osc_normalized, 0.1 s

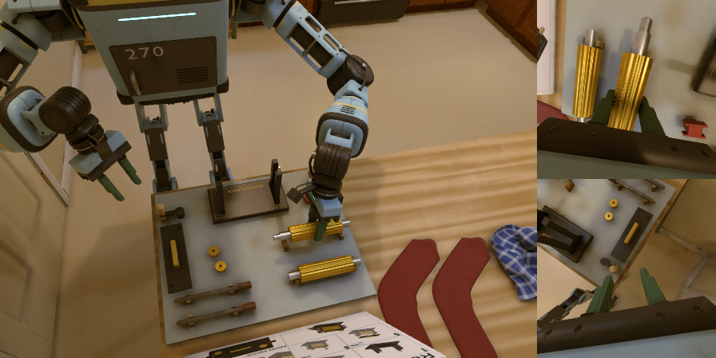R 438 -130 180, 31 31 -90, 71 -70 0, 44. L 574 291 65, 27 -13 -95, -96 0 -28, 38. Base. Camera 971 38 872, -57 17 -80, 24 97 4

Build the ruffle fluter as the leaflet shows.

[0.000, 0.000, 0.000, 0.000, 0.000, 0.000, 0.21, -0.012, -0.005, 0.110, 0.000, 0.000, 0.000, 1.00, 0.000, 0.000, 0.000]
